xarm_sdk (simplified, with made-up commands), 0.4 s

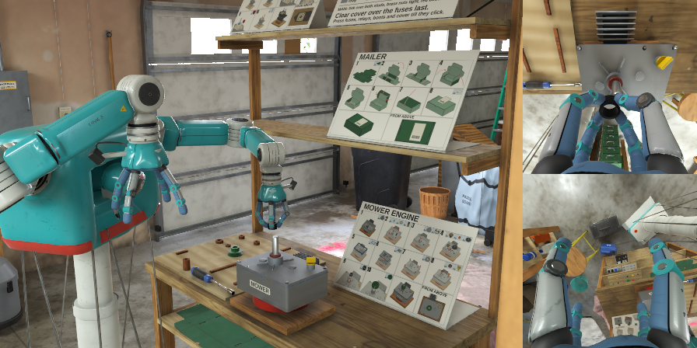R 389 -326 480, 0 1 -100, 0 100 1, 126, tips 0 -73 123, 72 0 123, 0 72 123, -72 0 123. L 445 278 265, 0 0 -100, 97 23 0, 22, tips 0 18 122, 18 0 122, 0 -17 122, -17 0 123. Base. Camera 906 -1187 751, -31 93 -21, 95 32 -2
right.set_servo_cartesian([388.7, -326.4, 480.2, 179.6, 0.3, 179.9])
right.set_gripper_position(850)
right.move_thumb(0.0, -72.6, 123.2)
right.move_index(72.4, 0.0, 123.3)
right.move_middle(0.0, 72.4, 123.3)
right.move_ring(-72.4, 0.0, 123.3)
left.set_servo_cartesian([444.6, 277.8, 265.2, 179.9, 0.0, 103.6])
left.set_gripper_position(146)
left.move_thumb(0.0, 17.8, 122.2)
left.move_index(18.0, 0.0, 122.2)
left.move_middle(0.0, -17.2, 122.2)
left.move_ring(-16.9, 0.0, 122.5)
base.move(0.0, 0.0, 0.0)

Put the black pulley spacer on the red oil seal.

right.set_servo_cartesian([388.0, -325.8, 480.4, 179.6, 0.2, 179.9])
right.move_index(72.3, 0.0, 123.3)
right.move_ring(-72.3, 0.0, 123.3)
left.set_servo_cartesian([455.0, 267.8, 259.8, 179.5, 0.1, 103.7])
left.set_gripper_position(45)
left.move_thumb(0.0, 3.9, 115.3)
left.move_index(-3.0, 2.0, 111.2)
left.move_middle(0.0, 2.7, 111.2)
left.move_ring(4.1, 2.0, 110.5)
base.move(0.0, 0.3, 0.0)
